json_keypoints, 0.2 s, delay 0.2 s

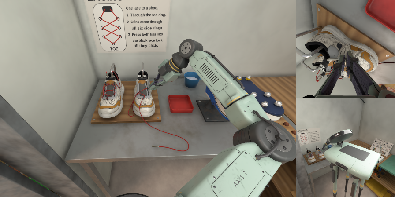R 745 -208 123, 34 48 -81, -89 -13 -45, 5. Base. Head -17 41. Camera 236 -25 514, 72 -22 -66, -29 -96 0
{"arm": {"points": [704.8, -265.7, 220.9, 756.1, -206.8, 128.9, 734.2, -210.1, 117.9]}, "base": [0.0, 0.0, 0.000], "head": [-0.299, 0.722]}

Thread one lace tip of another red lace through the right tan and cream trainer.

{"arm": {"points": [700.7, -257.1, 232.7, 747.3, -214.3, 130.2, 728.4, -214.0, 123.7]}, "base": [-0.1, 0.0, 0.000]}
